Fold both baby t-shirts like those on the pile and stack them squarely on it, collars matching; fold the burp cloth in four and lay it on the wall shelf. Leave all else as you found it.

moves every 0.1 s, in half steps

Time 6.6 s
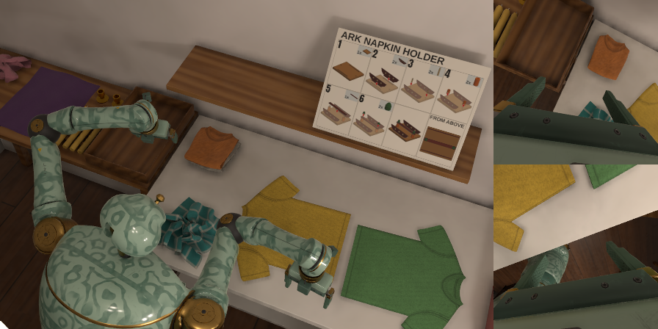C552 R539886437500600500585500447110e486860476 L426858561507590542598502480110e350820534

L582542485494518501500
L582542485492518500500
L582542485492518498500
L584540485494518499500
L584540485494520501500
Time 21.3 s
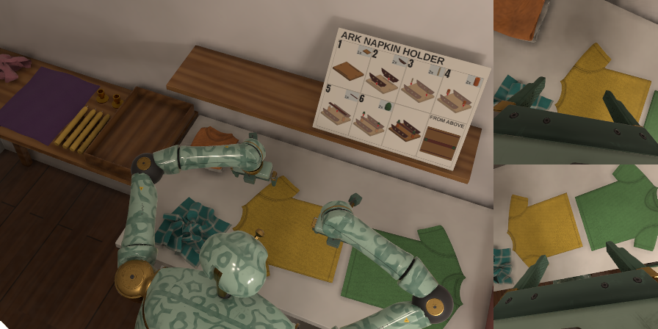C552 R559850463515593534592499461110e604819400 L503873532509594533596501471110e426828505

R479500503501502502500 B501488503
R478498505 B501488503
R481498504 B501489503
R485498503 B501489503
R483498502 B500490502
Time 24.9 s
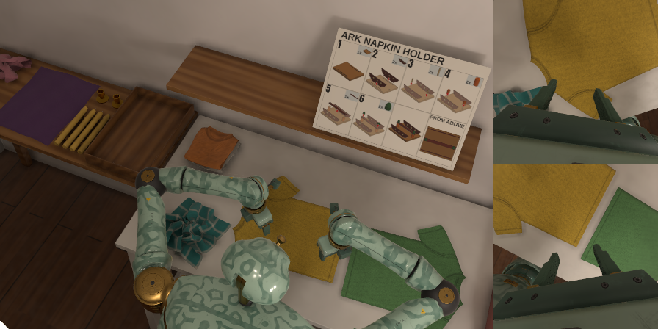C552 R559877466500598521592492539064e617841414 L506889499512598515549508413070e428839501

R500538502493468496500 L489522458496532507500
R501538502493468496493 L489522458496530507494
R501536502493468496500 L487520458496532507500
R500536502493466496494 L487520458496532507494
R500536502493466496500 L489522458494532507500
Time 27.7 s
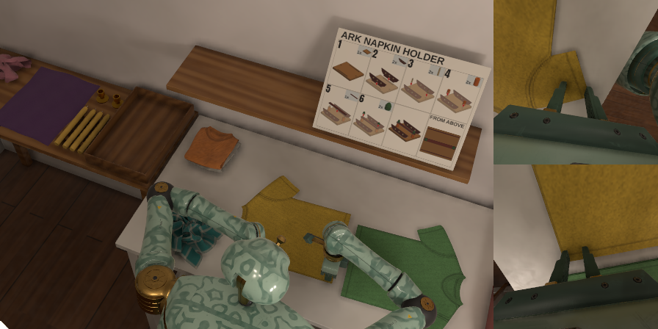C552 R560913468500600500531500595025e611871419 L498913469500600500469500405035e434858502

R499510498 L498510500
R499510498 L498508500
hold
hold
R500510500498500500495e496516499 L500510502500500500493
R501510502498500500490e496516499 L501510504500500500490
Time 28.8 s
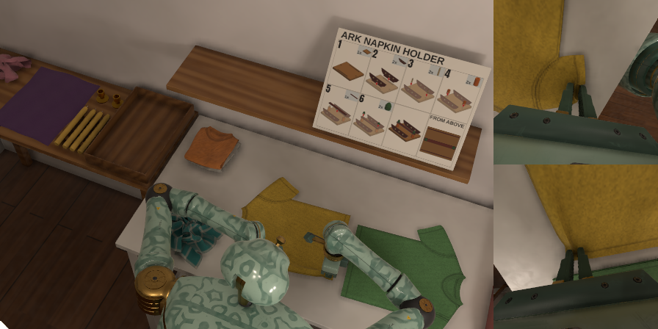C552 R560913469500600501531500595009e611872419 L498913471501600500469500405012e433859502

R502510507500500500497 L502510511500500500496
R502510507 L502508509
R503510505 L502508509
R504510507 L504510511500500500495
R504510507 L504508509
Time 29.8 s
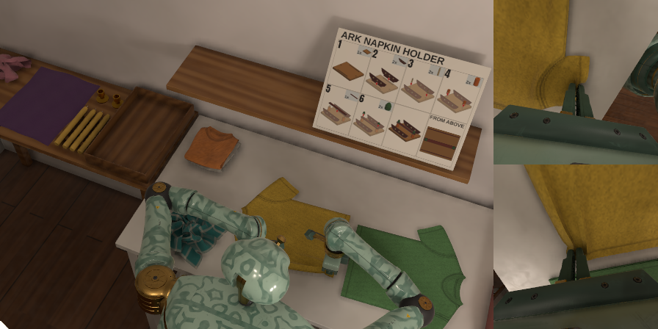C552 R561912472499600500531500595004e610872420 L499911474501600500469500405004e432858502

R501488502 L501470502
R502486500 L501470504
R501486502 L501474504
L501484502
hold
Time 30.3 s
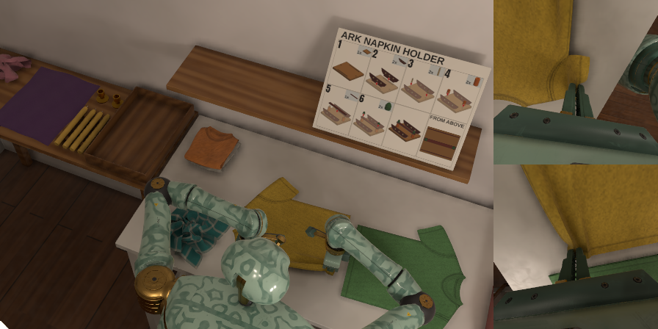C552 R561910472499600501531500595004e611870421 L500905475501600500469500405004e432852502

hold
hold
R499498498
hold
hold
hold
R500500500
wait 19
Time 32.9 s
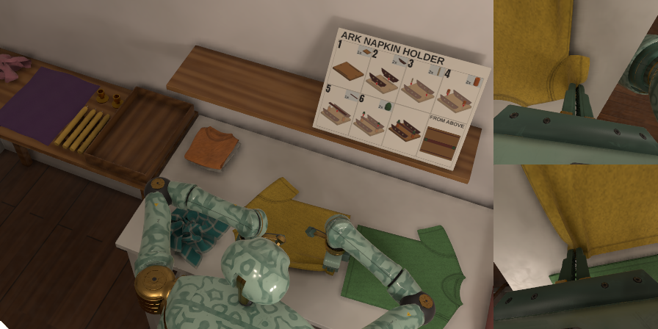C552 R561910472499600501531500595004e611870421 L500905475501600500469500405004e433852502

R500496500498500500500 L501492504498500501500
R500494500496500501500 L504486511
R501494502493500502500 L505482515495500503500
R501494504493500502500 L506480518493500502500
R501492504493500502500 L507478522493500502500
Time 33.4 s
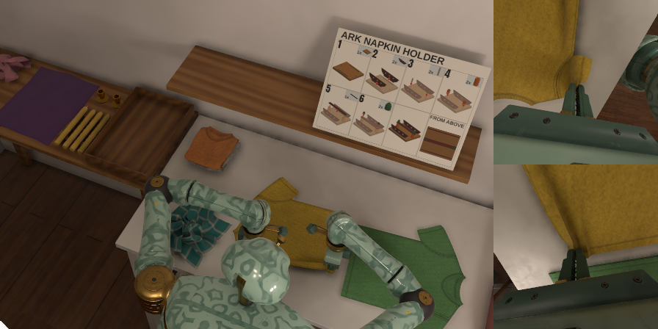C552 R561909473498600496531504595004e610868422 L501902479499600496469496405004e433850502

R501492504491500502500 L507478524493500502500
R501492504489500502500 L510480529491500504500
R502492507489500502500 L511484533489500504500e510500500
R504496509487500503500 L514490538486500505500e512506501
R504498511485500505500 L515496543485500505500
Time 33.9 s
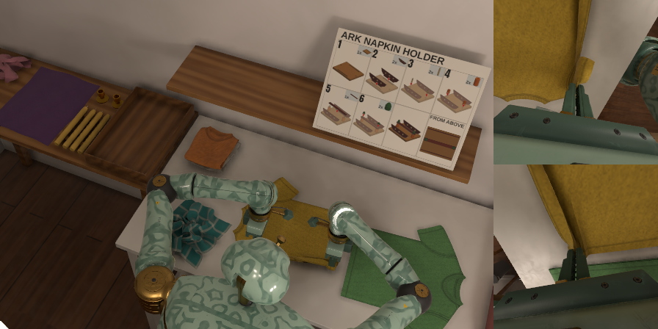C552 R562907475496599484530516594004e608865426 L504897489494599484470483406004e435849502

R503498513482500506500 L517500549482500506500
R503498513480500507500 L518502554482500506500
R505498514480500507500 L518504554480500506500
R505500515480500506500 L517506551480500506500
R505500514480500506500 L516508547482500506500
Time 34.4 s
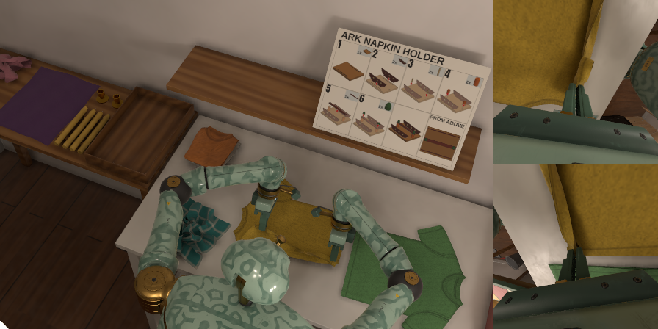C552 R563907479489593465529536589004e602861433 L509899503489593465471463412004e444850502

R504500511483500504500 L513512540485500505500
R504502509486500505500 L511518533488500505500
R502502507489500504500e482488516 L510522529488500505500
R502504507489500504495 L509524525491500504500
R502504507491500502500 L507524522491500502500
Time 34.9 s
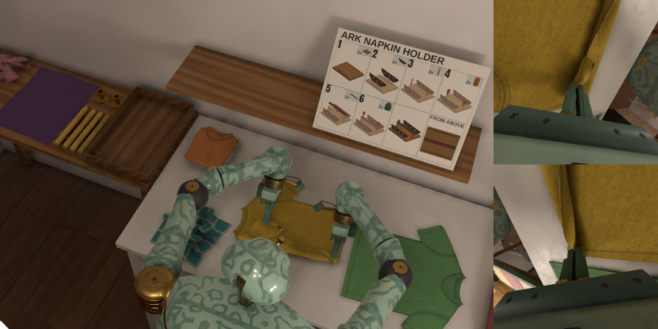C552 R564908482485587454527549583002e596858438 L511904512485587454473451417004e457852500

R501504504493500502500 L506522518493500502500e540532489
R501504502493500502500 L505520514495500503500e538540488
L503520513495500503500e537534484
R500502500 L504518511495500503500e535522484
Re500494502 L501512502498500501500e521512491
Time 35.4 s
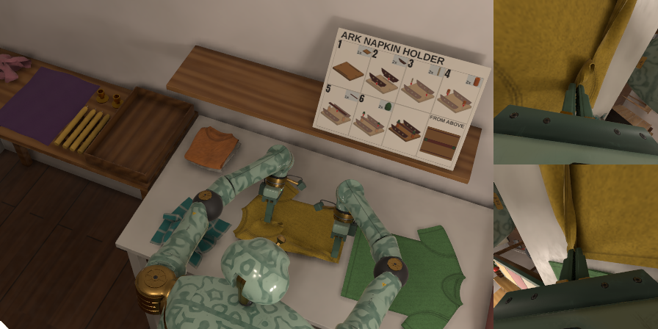C552 R565909483484585450526552581002e593858440 L513910515483584448475445420004e467860496

L500504500e505504497
hold
L500498498
hold
hold
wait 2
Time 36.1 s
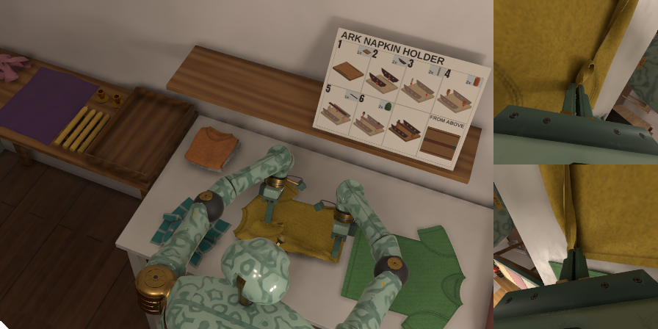C552 R565909483484585450526552581002e593857440 L513910515483584448474446420004e468861496

L500498498
hold
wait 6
R501500502504502499515 L500496502509500496514
R502500509513502497500 L501496504518500494500
R503498513525500491500 L502498511527500490500
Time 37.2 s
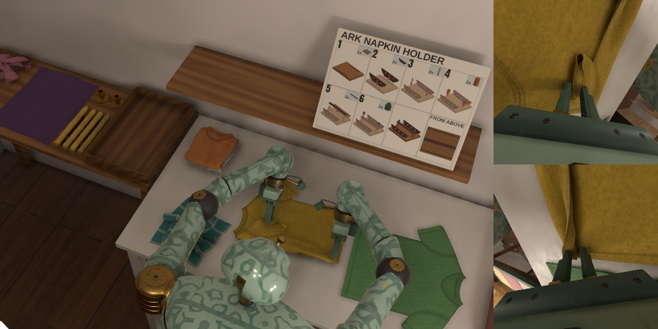C552 R565910484486589456528546584017e595858439 L513909516485589456473454415018e464861497

R505500515531500489500 L505498515533500489500
R507500522531500489500 L507498522533500489500
R510502529531500491500 L510502529529500489500
R511504531529500490500 L511504531528500488500e481512502
R511502531529500490500 L511504531529500490500e483512502
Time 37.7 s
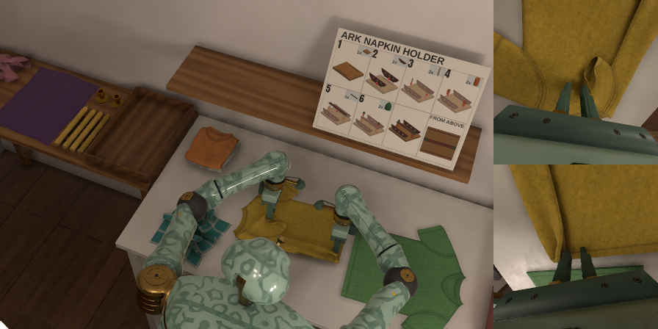C552 R568910491495599484531517594017e600862435 L515910524495599484469483406018e455866499

R509500531529500490500 L511500531529500490500
R509496531527500492500 L509498531527498490500
R508484527518500494500 L508484527518500494500
R507468522 L507468522
R507446520 L507446520
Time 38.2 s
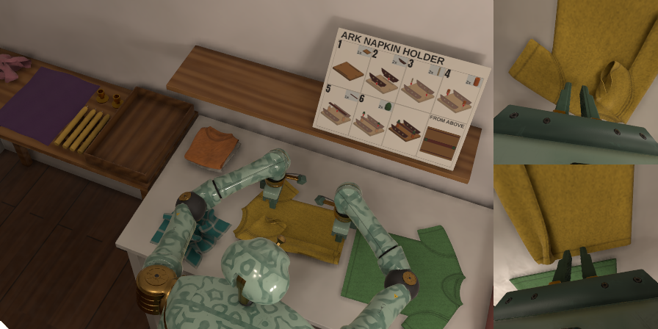C552 R570906499500600500531500595017e601863434 L518906531500600500469500405018e454866499

R506434518 L506434518
R502452511 L502452509
L500482502
R500498500
L500500500
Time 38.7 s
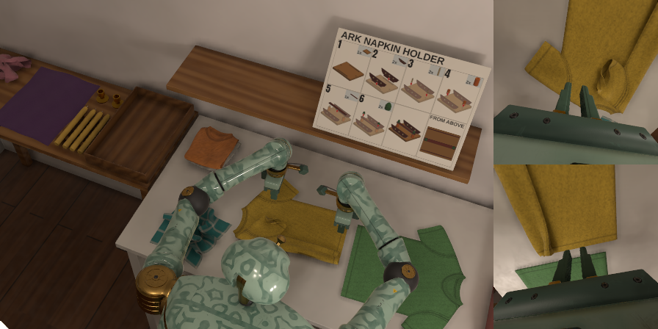C552 R571898501500600500531500595017e599856436 L519898534500600500469500405018e457860500

hold
R499496498 L499496498
Re505510503 Le498506508
Re510514509 Le496512516
Re514512510 Le496514518
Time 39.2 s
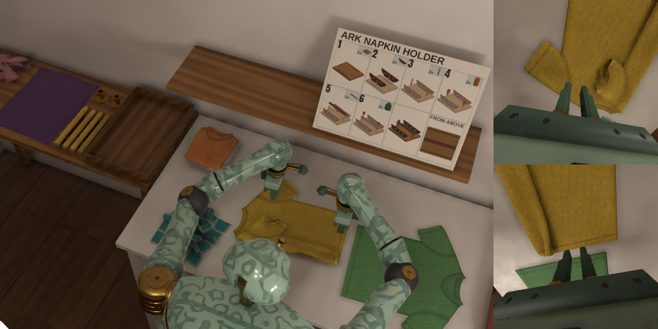C552 R571898501500600500531500595017e600858437 L519898534500600500469500405018e456861501

R500496500e512508509 Le496510516
R500498498e510508509 L499496498e499508514
Re507506506 L498500500e500508510
hold
hold
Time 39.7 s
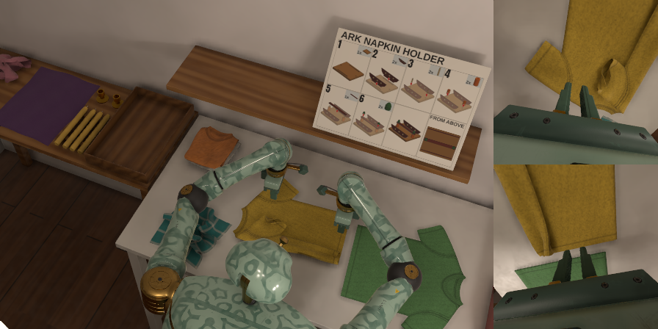C552 R571898501500600500531500595017e603860439 L519898534500600500469500405018e456864504

hold
L500500498
hold
hold
R497498495 L499498494 B501500500
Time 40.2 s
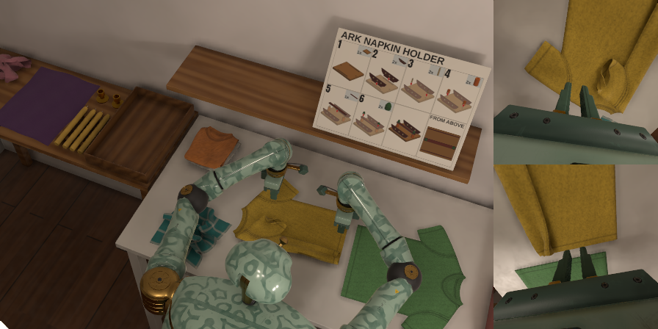C552 R571898501500600500531500595017e603860439 L519898534500600500469500405018e456863504

R496498491 L496498491 B504500500
R496500489 L495500488 B506500500
R493500486 L493500486 B508500500
R493498480 L490500481 B510500500
R491498477 L489498477 B512500500
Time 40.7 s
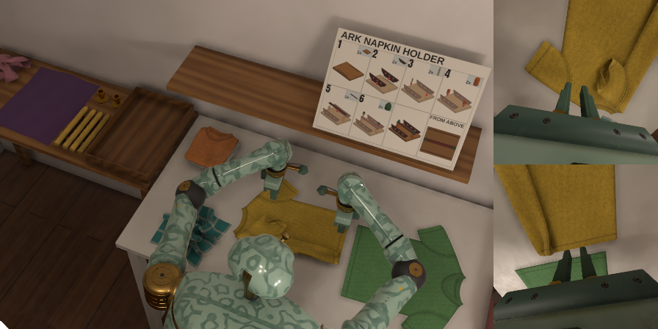C552 R571898501500600500531500595017e606859440 L519898533500600500469501405018e454863508

R489500477 L490500475 B513500500
R490500475 L489498477 B514500500
R490498475 L490498475 B514500501
R489498477 L490498475 B514500501
R489498477 L489500477 B513500500
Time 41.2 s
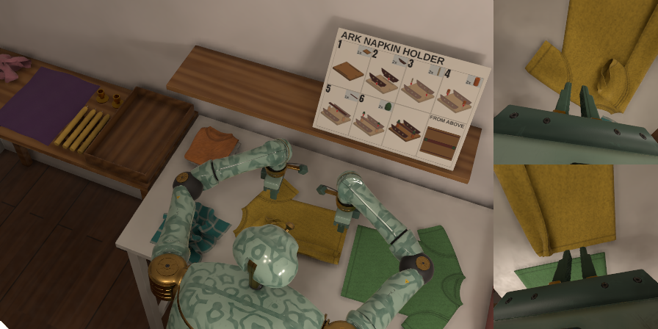C552 R571898502501600500531500595017e612859444 L519898534500600500469501405018e451863516

R493500480 L491500479 B511500500
R494498482 L492498482 B509500500
R493498486 L495498486 B508500500
R496498491 L496498491 B505500500
B502500500
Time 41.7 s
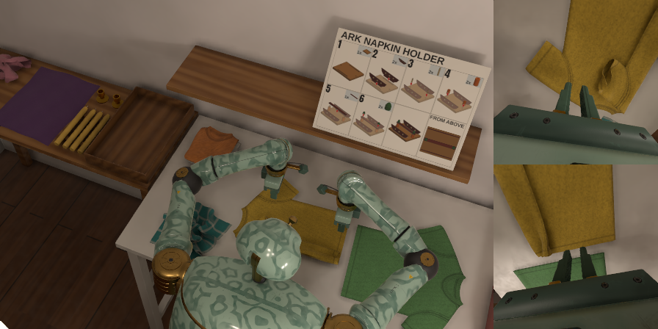C552 R571898502500600500531500595017e615858447 L519898535500600500469500405018e451863520

R499498496
R499498498
hold
hold
hold
R502502507 L500508502500500500504
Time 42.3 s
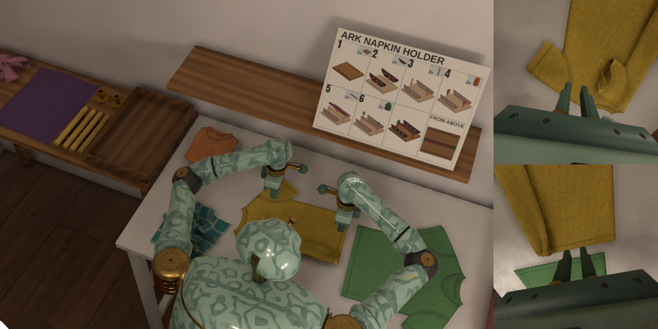C552 R571898502500600500531500595017e615858447 L519898534500600500469500405018e451863520

R505508515500500500505 L501518504
R507514522 L504528511
R510516529500500500497 L506530518500498500500
R512520536 L510530527
R513522540502498500500 L514526538502498500503
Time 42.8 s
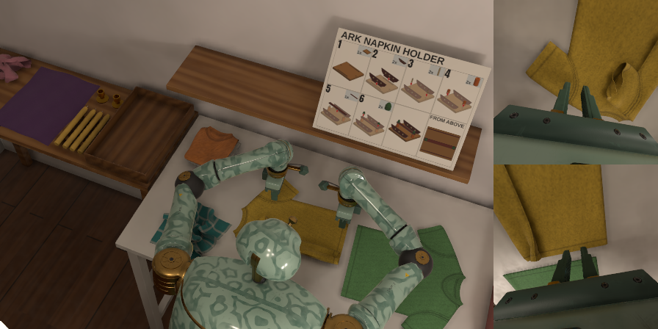C552 R573902509500600499531501595020e612861450 L520905539500600500470500405022e453868520

R515522543 L517520549
R515522543 L519514558
R514520538 L520510562
R511516533 L520506562502500499503
R509512525502498499505 L518500554
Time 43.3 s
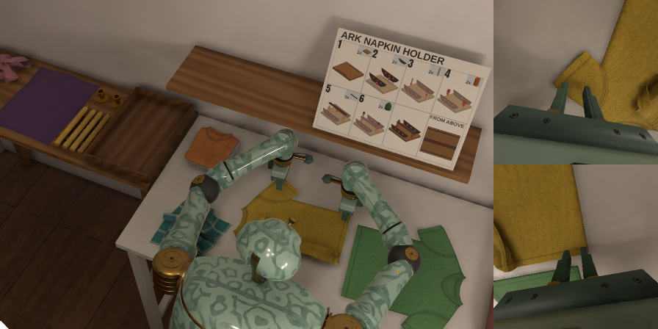C552 R577908520500600499530501595020e606866455 L525909554500600499471499404028e465869517

R506510518 L515498541
R502504509502500500497 L509498523
R500500502
hold
hold
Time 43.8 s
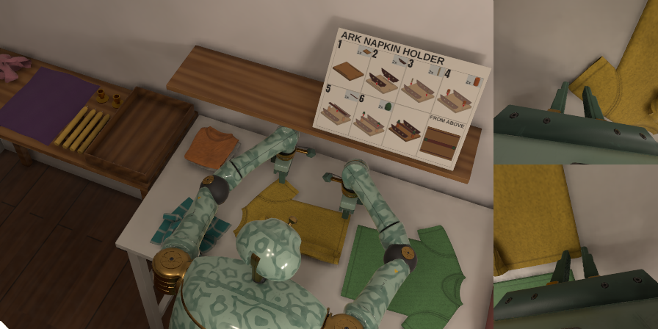C552 R578909523500600500530500596022e604867456 L527909560500600500470500404028e471868516

L500498500
hold
hold
R500508500 L496508499
R501516502 L494518499498500500500
R501518502 L494518501
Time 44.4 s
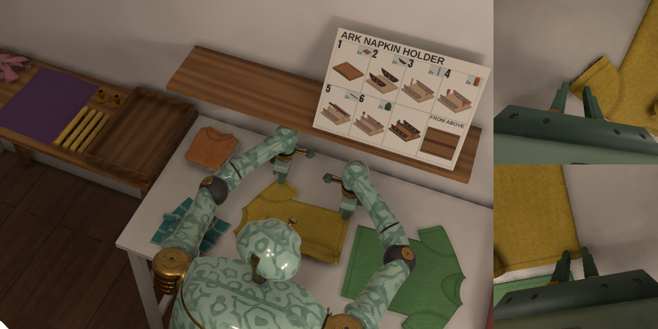C552 R578911523500600500530500596022e604869456 L526911560500600500471500404028e471869516

R502514500 L496512499
R502508500 L496508499
R502506500 L496506499
R500506498 L499504498
R499506496500500498495 L497504495500500500494
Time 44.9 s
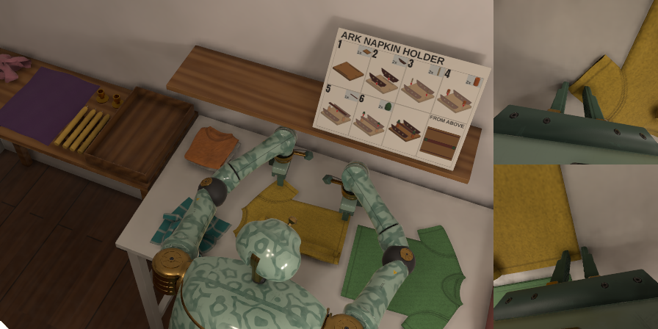C552 R578913523500600500530500596022e604870456 L526913560500600500470500404027e470870516

R499506494 L498504493
R499506494500500500495 L498504493500500500490
R499506494 L498504493
R499506494498500500496 L498504493500500500493
R499506494 L498504493
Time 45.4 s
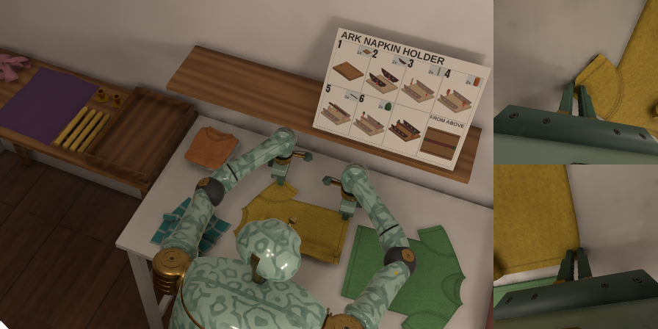C552 R578913522500600500529500596008e605870456 L525913558500600500470500404011e467871517

R499506496500500500497 L498504493500500500497
R498506493 L498504491
R499506494500500500507 L498504493
hold
hold
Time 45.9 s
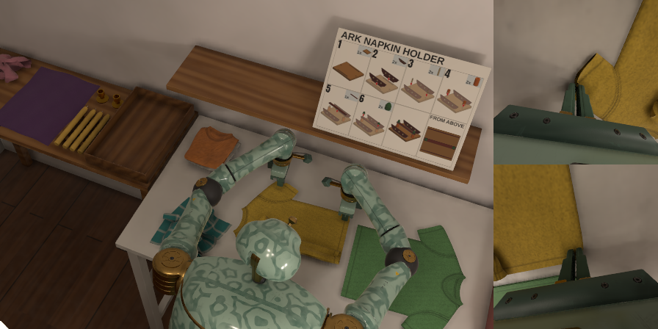C552 R578913521500600500529500596005e605870455 L525913557501600500470500404005e466872517

R500506498500500500495 L499504498500500500495
hold
hold
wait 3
R500506498 L500502500
R501500496505500497500 L499494496504500499500
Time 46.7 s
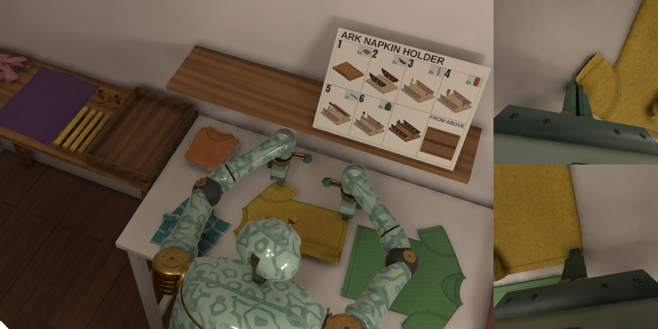C552 R578913521500600501529499596000e606870455 L525913557501600501470501404003e466872517

R499494494511500496500 L498486491511500496500
R498488493514500495500 L496480491515500495500
R498482493515500495500 L495476488513500497500
R498482493515500495500 L496476489513500497500
R499486494513500497500e511508486 L496478491514500495500e481506502
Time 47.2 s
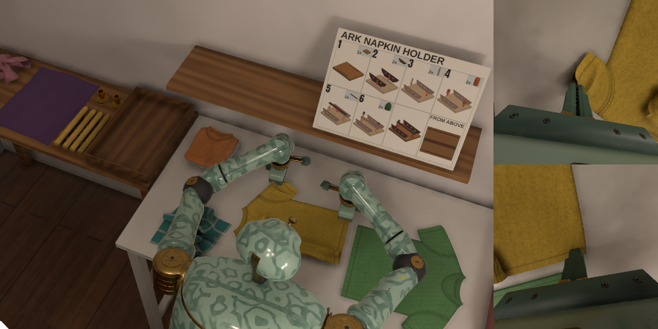C552 R577909519505599515529485594000e610870451 L524908554504599514471515406003e458872519

R499490498 L498488493e490508500
R498496500502500499500
L500500500
hold
R500498498498500501514
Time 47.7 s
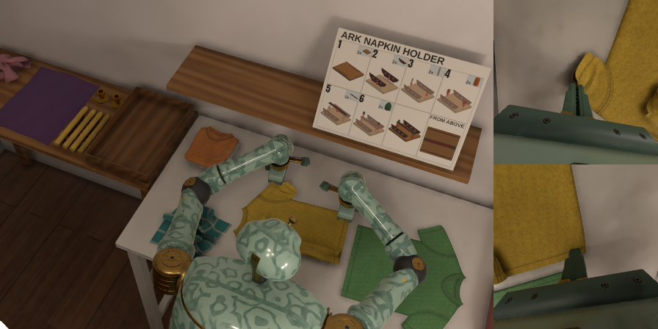C552 R577909519505598516529483594000e611871450 L524907554505599516471517406003e457873519

R502502499491500504500
R502504500482500506528
R501504502478500507500
R500506500480500506500
R500514500489500504500
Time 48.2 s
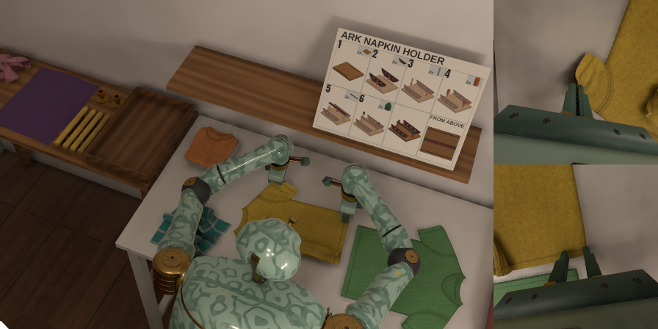C552 R578910520500600501529499596028e607868454 L524907554505599516471517406003e457873518

R500520498
R500518498
R500510500
hold
R499508498
hold
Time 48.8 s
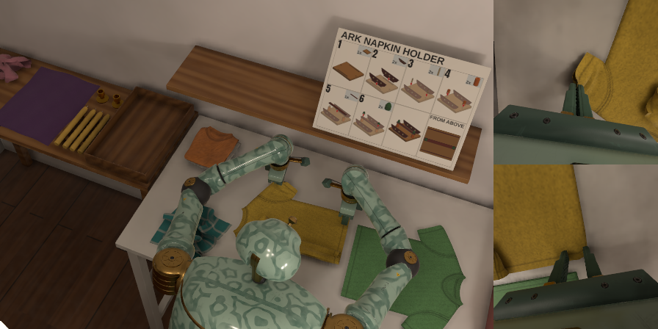C552 R578913520500600500529500596028e606870454 L524907554505599516471517406003e457873518

R499508496500500500495
R498508493
R498508493500500500495
R498508493
R498508493500500500495
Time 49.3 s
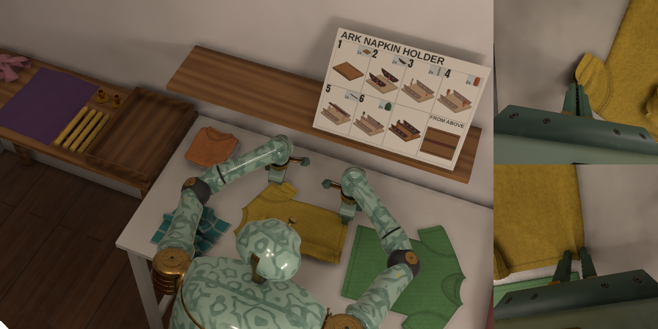C552 R577913519500600500529500596014e607870454 L524907554505599516471517406003e457873518

R498508491
R498508491500500500496
R498508491
R498508493500500502497
R498508491
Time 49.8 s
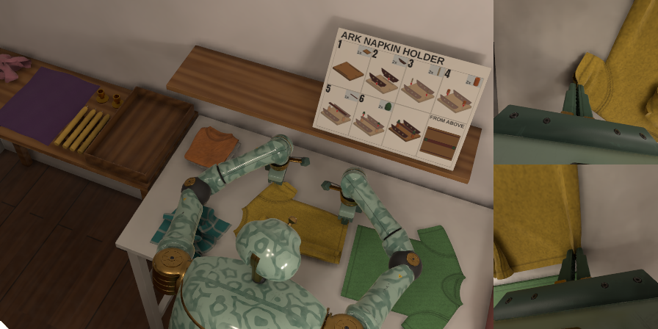C552 R577913517500600501529500596005e608870453 L524907554506599516471517406003e457873518

hold
R499508494498500500500
R499508496
R499508498500500500490
hold
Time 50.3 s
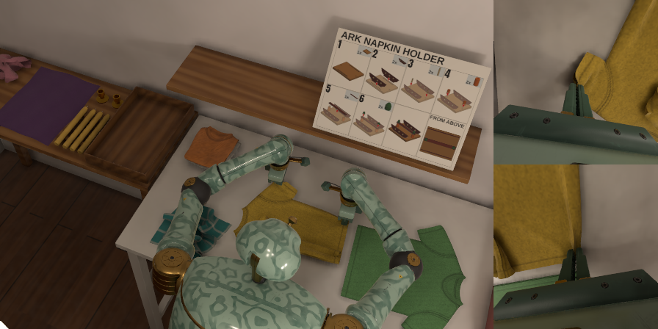C552 R577913517500600500529500596004e608870452 L524907554505599516471517406003e457873518

hold
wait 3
R499502498504500499500
R499494496511500496500
R499488496515500495500
R499484496515500495500
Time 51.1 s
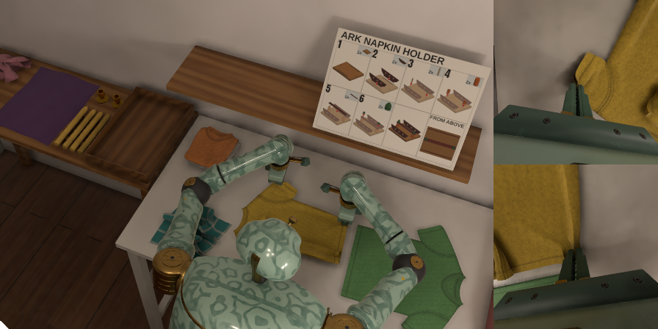C552 R577912516502600507529492595004e611871450 L524907554505599516471517406003e457873519

R499484498514500495500
R500484498514500495500
R499490498509500498500
hold
R500498500
